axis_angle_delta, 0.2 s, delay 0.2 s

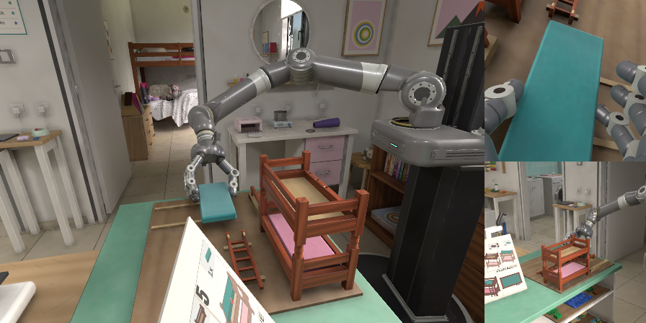R 717 134 73, -16 75 -65, 92 35 19, 101, tips 0 -60 175, 30 65 178, 0 65 178, -30 48 179. Base. Camera 639 842 438, -1 -93 -36, -100 2 -2

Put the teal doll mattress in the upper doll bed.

position: -1.8 3.1 7.7; rotation: 0.61 0.37 0.71 0.7; gripper: 8.6; thumb: 0.0 1.2 0.0; index: 0.0 0.0 0.0; middle: 0.0 0.0 0.0; ring: 0.0 -1.6 -0.2
